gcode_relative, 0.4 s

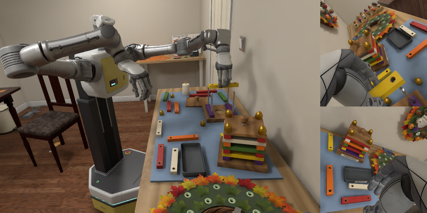R 543 -339 260, 0 0 -100, 98 -17 0, 30, tips 15 27 134, 25 74 136, 7 73 136, -11 75 132. L 782 5 214, 0 0 -100, -41 91 0, 19, tips 15 -31 134, 25 -67 135, 6 -66 135, -11 -65 131. Base. Camera 1001 -976 558, -46 78 -42, 88 47 -8

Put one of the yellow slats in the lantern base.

T1 G91 G1 X0.0 Y0.0 Z0.0 A0.0 B0.0 C0.0 S29.7
T2 G91 G1 X0.8 Y-0.7 Z-16.3 A0.1 B0.1 C-2.5 S4.3
T2 M100 (middle) -0.1 0.6 -1.8
